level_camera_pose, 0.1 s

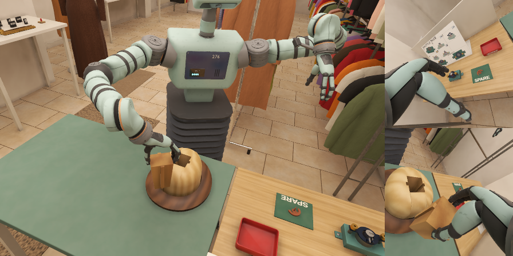R -54 499 499, 0 100 -1, 97 0 25, 58, tips 12 4 105, 18 74 105, 3 75 105. L 437 343 706, 0 100 0, -15 0 99, 81, tips 13 10 103, 18 -89 104, 3 -90 105. Base. Camera 721, 5 60 80, 100 -8 0
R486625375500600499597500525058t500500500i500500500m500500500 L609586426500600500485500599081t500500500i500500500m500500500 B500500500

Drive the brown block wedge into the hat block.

R491618383500600500587500550044t502527497i499482499m500491499 L609586427500600500485500599081
